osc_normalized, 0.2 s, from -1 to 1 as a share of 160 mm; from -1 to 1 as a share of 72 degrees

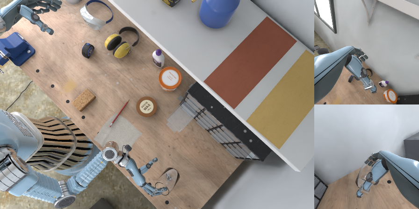R 357 -582 114, 77 -44 -46, -48 -87 3, 108, tips 16 23 126, 25 155 128, 6 155 127, -11 156 122, -27 153 106. L 498 48 518, 43 -71 -56, -65 -67 35, 108, tips 16 -23 126, 25 -155 127, 7 -155 127, -11 -156 122, -28 -156 103. Camera 424 -491 1244, 14 12 -98, 70 -72 1

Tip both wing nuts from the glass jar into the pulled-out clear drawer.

[0.074, 0.003, 0.012, -0.004, 0.074, 0.000, -1.00, 0.000, 0.000, 0.000, 0.000, 0.000, 0.000, 0.000, 0.000, 0.000, 0.000, 0.000, 0.000, 0.000, 0.000, 0.000, 0.000, 0.000, 0.000, 0.000, 0.000, 0.000, -1.00, 0.000, 0.000, 0.000, 0.000, 0.000, 0.000, 0.000, 0.000, 0.000, 0.000, 0.000, 0.000, 0.000, 0.000, 0.000]
